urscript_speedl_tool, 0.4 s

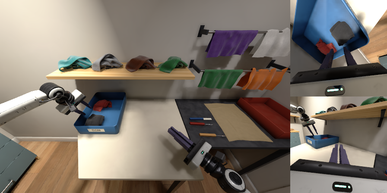R 136 444 287, -63 0 78, 78 7 63, 7. L -389 464 452, 1 90 44, -55 37 -75, 42. Base. Head 0 38. Camera 576, 0 61 79, 100 0 0

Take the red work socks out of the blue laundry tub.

speedl(in_tool([0.000, 0.000, 0.000, 0.00, 0.00, 0.00]), a=5) # right
rq_move(238) # right
speedl(in_tool([-0.018, -0.039, 0.025, 0.01, -0.03, 0.60]), a=5) # left
rq_move(172) # left
set_base([0.000, 0.000, 0.000])
set_head([0.00, 0.00])
